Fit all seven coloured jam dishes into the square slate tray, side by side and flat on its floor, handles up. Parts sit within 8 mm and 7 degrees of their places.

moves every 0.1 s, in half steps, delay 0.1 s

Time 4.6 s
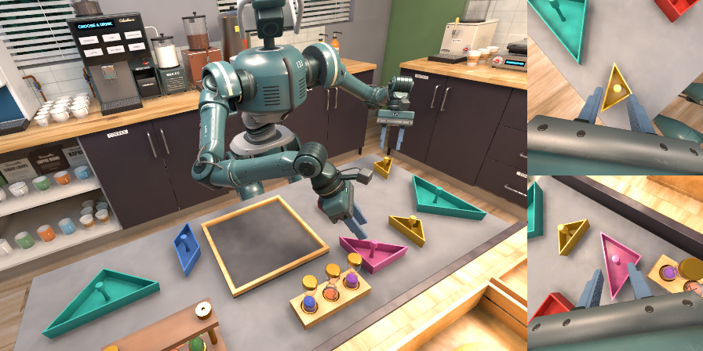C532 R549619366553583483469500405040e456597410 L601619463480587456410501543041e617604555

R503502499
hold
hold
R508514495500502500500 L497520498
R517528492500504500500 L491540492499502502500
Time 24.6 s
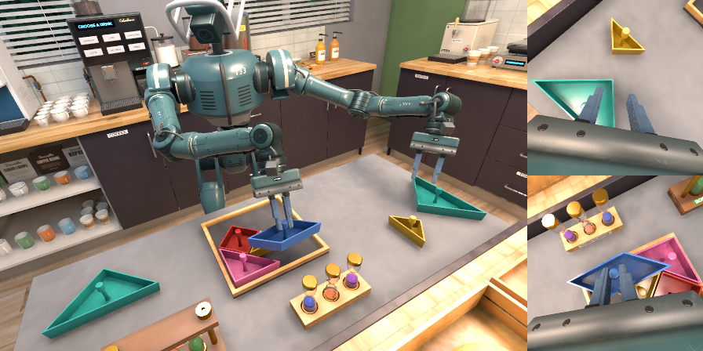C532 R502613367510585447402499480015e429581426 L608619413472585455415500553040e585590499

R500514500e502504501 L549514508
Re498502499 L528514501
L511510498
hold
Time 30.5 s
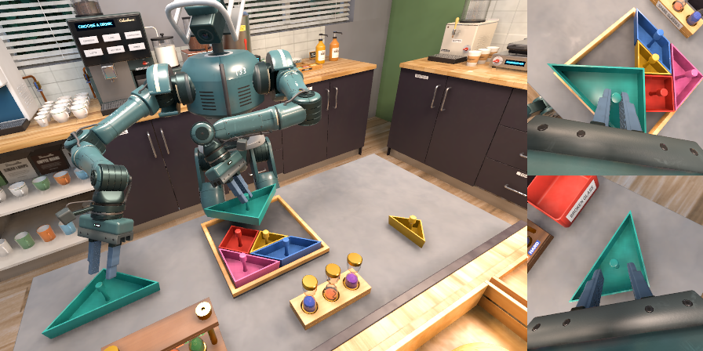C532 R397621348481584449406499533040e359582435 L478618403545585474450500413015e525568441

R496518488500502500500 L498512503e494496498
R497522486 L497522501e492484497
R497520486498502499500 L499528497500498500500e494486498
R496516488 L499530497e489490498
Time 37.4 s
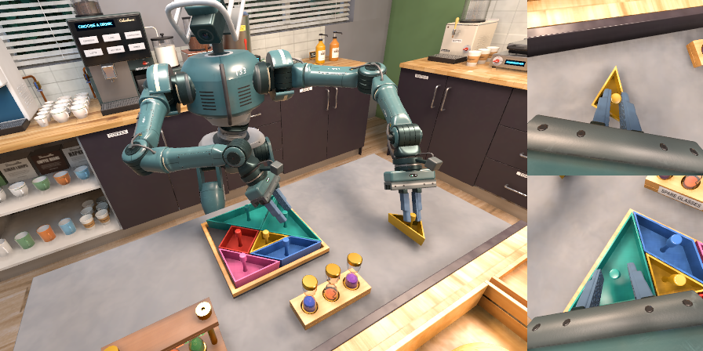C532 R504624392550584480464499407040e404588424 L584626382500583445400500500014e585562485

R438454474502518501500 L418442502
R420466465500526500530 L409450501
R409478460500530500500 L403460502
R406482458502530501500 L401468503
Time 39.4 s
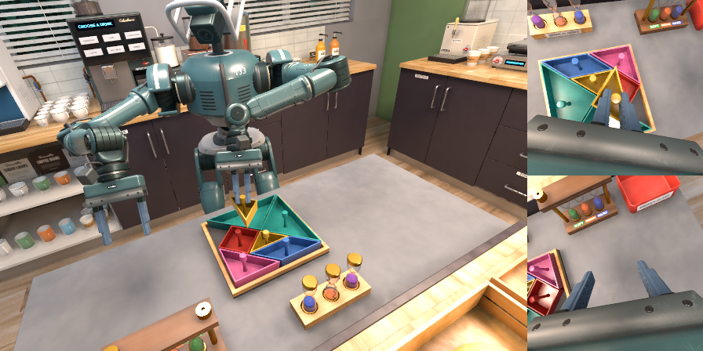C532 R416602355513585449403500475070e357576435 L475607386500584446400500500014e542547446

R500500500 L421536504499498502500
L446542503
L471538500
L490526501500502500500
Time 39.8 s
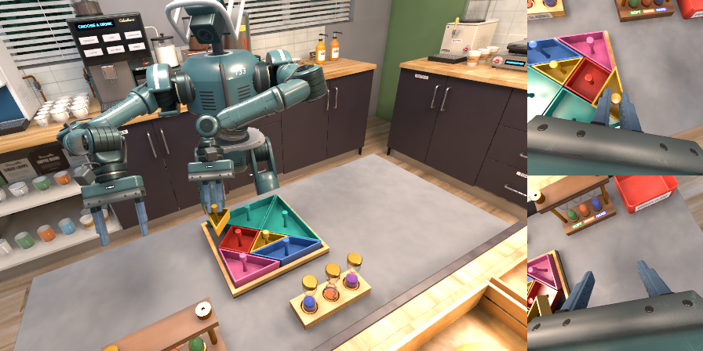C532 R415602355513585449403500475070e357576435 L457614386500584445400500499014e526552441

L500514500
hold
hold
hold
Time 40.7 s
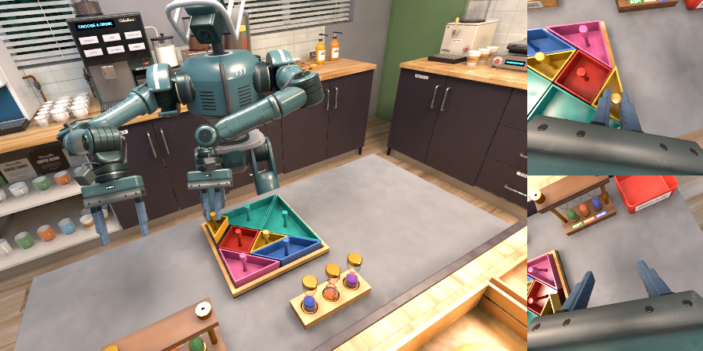C532 R415602355513585449403500475070e357576435 L456621387500584445400500499014e525556441

L502532501
L500526500
L499516502
L500506500
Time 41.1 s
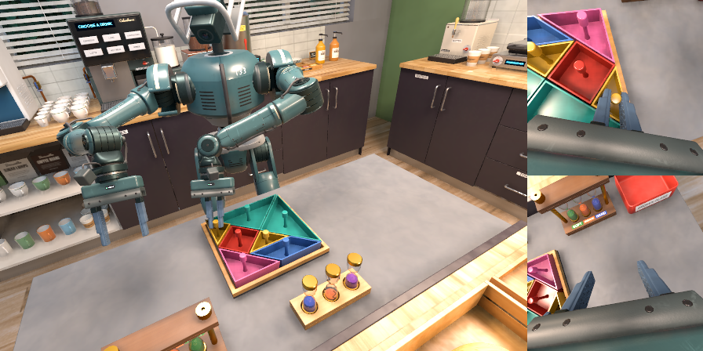C532 R415602355513585449403499475070e357576435 L457627387500584446400500499014e525559441

L500502500500500500525
hold
hold
hold
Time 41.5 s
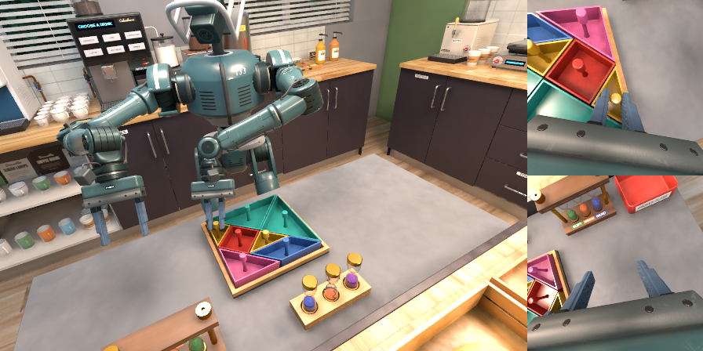C532 R415602355513585449403500475070e357576435 L457628387500584445400500499024e524560441

hold
hold
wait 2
L500484500
L502464504e502470501
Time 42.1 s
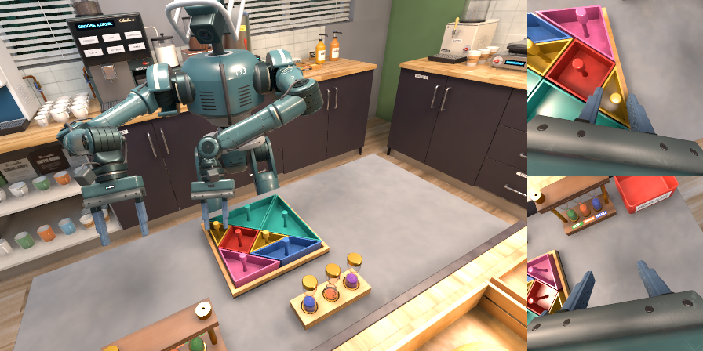C532 R415602355513585449403500475070e357576435 L457628387500584445400500499039e524560441

L507446514e514460504
L513434528500500500530
L523430548
L530432564
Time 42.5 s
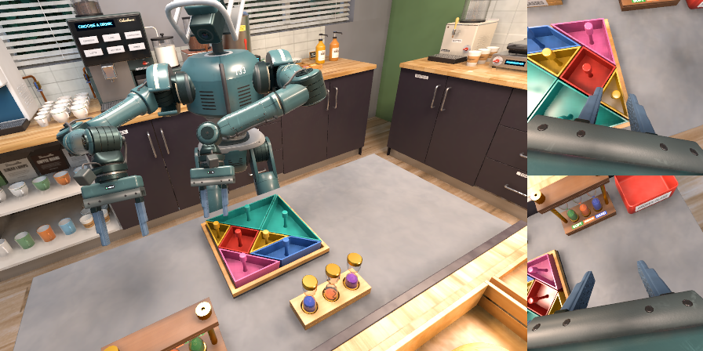C532 R415602355513585449403500475070e357575435 L458617390500584445400500499044e528552442

L529440566
L525448557
L519464541
L513480525
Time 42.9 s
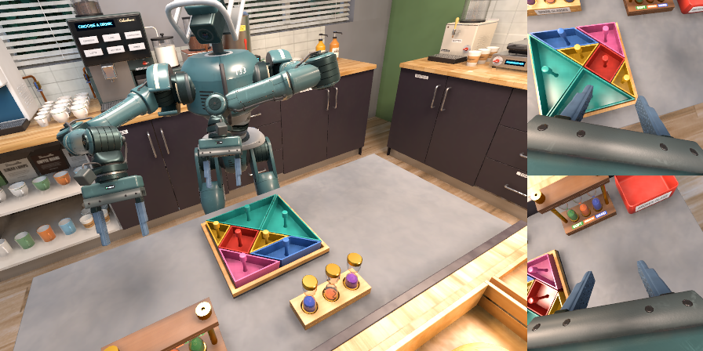C532 R415602355513585449403500475070e357575435 L464604404500584445400499499069e537543446

L505492510
hold
hold
hold
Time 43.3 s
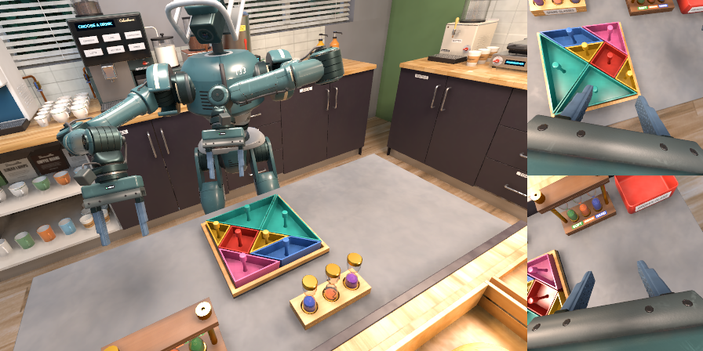C532 R415602355513585449403500475070e357575435 L466601407500584445400500499069e539542447

L500500500
hold
hold
hold
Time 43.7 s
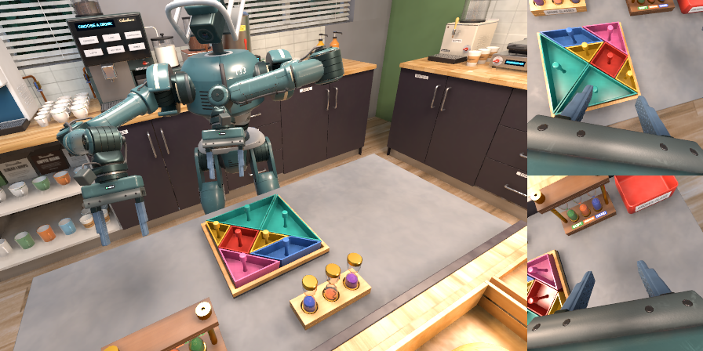C532 R415602355513585449403499475070e357575435 L466601407500584445400500499069e539542447

hold
hold
hold
hold
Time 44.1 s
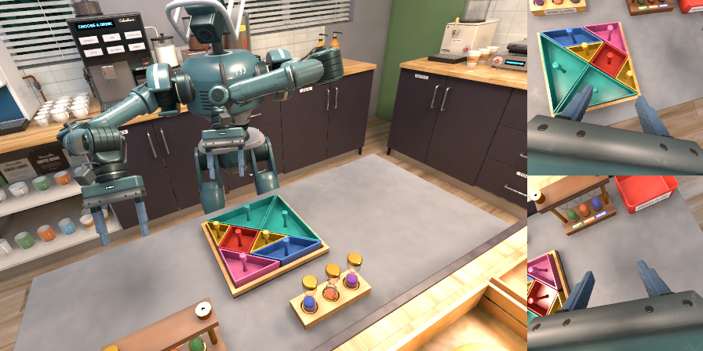C532 R415602355513585449403499475070e357575435 L466601407500584445400500499069e539542447

done
